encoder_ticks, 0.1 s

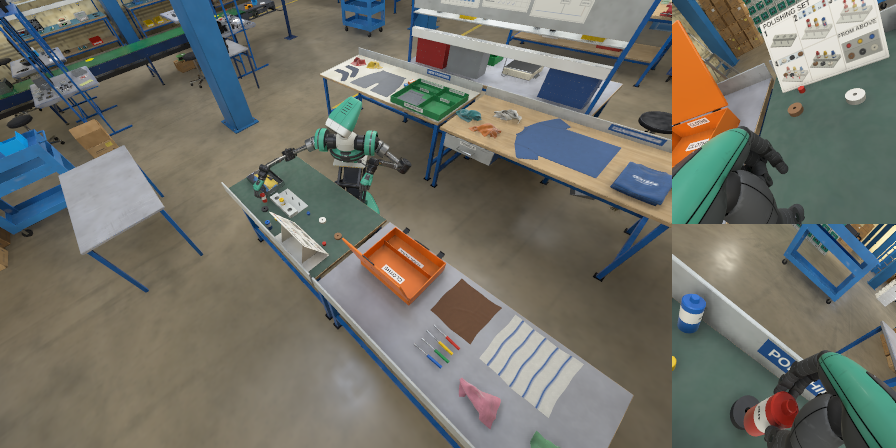R joints 57 64 -22 75 48 -77 26, 587 -573 148, 1 0 -100, 85 -53 0, 31, tips 15 23 124, 24 69 125, 6 69 125, -10 43 56, -22 42 51. L joints 33 59 -4 136 63 -85 38, 450 203 183, 6 -19 -98, -98 19 -9, 23, tips 15 -21 124, 15 -73 125, 6 -43 74, -10 -40 66, -21 -39 60. Torso joints 197. Base. Camera 1900 559 1656, -58 -25 -78, -25 96 -12
2701,2777,1802,2902,2595,1167,2344,31,15,23,124,24,69,125,6,69,125,-10,43,56,-22,42,51,2419,2717,1997,3601,2767,1080,2486,23,15,-21,124,15,-73,125,6,-43,74,-10,-40,66,-21,-39,60,197,0,0,2048

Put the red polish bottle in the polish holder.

2715,2754,1791,2918,2583,1154,2349,16,17,39,120,23,60,123,6,62,123,-10,43,56,-21,42,51,2418,2717,1998,3601,2767,1080,2486,22,15,-20,124,15,-73,125,6,-43,74,-10,-40,65,-21,-39,59,197,0,0,2048
